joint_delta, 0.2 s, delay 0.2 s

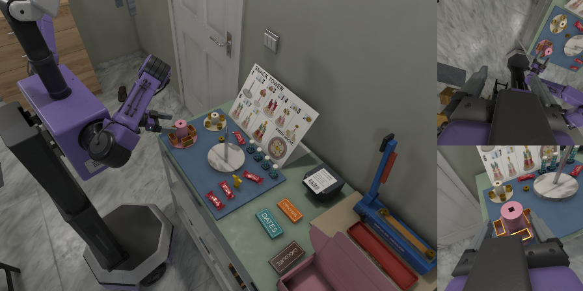R joints 117 -16 48 120 28 114 -55, 402 -43 118, 80 -36 -47, -41 -91 0, 81. L joints 157 34 55 78 16 -144 93, 443 227 543, 0 0 -100, 0 -100 0, 94. Torso joints 790. Base. Camera -56 -882 1056, 43 48 -76, 74 -67 0

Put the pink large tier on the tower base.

R476524476488468494493500 L500498499497502499500500 B500500500
